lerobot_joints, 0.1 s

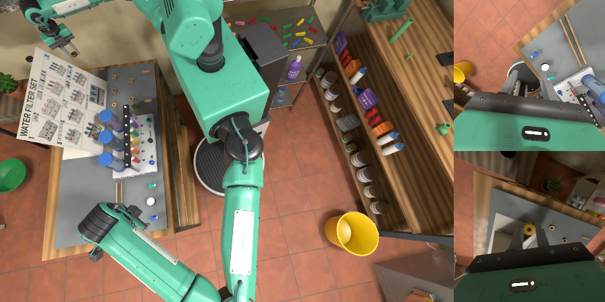R joints 75 78 -70 88 -94 94 -96, 541 -603 1069, 0 -1 -100, -97 -25 0, 25. L joints 93 63 -82 124 -83 98 89, 463 281 1129, -1 0 -100, 46 -89 0, 50. Torso joints 714. Base. Camera 190 402 1836, -12 -29 -95, -90 43 -1
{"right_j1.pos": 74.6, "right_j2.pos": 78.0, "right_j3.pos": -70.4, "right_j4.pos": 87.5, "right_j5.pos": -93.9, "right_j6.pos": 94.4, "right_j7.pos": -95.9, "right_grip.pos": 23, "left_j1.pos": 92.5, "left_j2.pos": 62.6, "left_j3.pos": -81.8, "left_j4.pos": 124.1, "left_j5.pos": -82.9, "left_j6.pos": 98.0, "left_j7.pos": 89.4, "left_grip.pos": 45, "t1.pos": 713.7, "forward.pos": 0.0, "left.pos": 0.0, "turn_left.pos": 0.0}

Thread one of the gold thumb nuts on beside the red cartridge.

{"right_j1.pos": 78.4, "right_j2.pos": 77.4, "right_j3.pos": -68.7, "right_j4.pos": 88.7, "right_j5.pos": -93.3, "right_j6.pos": 100.0, "right_j7.pos": -96.7, "right_grip.pos": 9, "left_j1.pos": 92.5, "left_j2.pos": 62.7, "left_j3.pos": -81.9, "left_j4.pos": 124.0, "left_j5.pos": -82.9, "left_j6.pos": 98.0, "left_j7.pos": 89.3, "left_grip.pos": 45, "t1.pos": 713.5, "forward.pos": 0.0, "left.pos": 0.2, "turn_left.pos": 0.0}
